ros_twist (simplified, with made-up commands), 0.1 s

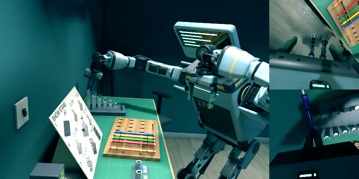R 595 -606 163, 19 -19 -96, -87 43 -26, 9. L 398 169 290, 0 0 -100, 0 -100 0, 110. Base. Camera 1175 856 601, -52 -81 -27, -85 52 6

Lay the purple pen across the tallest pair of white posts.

right_twist: {linear: {x: -0.003, y: 0.003, z: -0.046}, angular: {x: 0.00, y: 0.00, z: 0.00}}
right_gripper: {position: 0.000}
left_twist: {linear: {x: 0.000, y: 0.000, z: 0.000}, angular: {x: 0.00, y: 0.00, z: 0.00}}
left_gripper: {position: 0.110}
cmd_vel: {linear: {x: 0.000, y: 0.000}, angular: {z: 0.00}}
